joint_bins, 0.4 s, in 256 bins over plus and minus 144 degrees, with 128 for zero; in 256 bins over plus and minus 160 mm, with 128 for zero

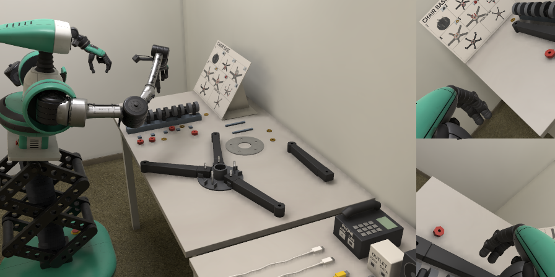R joints 89 11 -55 78 81 -83 -20, 546 90 186, 0 0 -100, 17 99 0, 50, tips 15 14 124, 23 80 125, 6 79 125, -10 40 66, -22 39 60. L joints 137 123 -96 124 95 -83 -12, 352 464 179, 0 1 -100, -97 26 0, 50, tips 15 -14 124, 23 -79 125, 6 -79 125, -10 -40 66, -21 -39 60. Torso joints 164. Base. Camera 54 -1850 954, 31 83 -46, 93 -36 -3

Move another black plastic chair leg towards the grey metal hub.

126 120 125 116 127 133 118 134 128 128 128 128 128 128 128 128 128 128 128 128 128 128 128 128 128 128 128 128 128 128 134 128 128 128 128 128 128 128 128 128 128 128 128 128 128 128 128 128 128 128
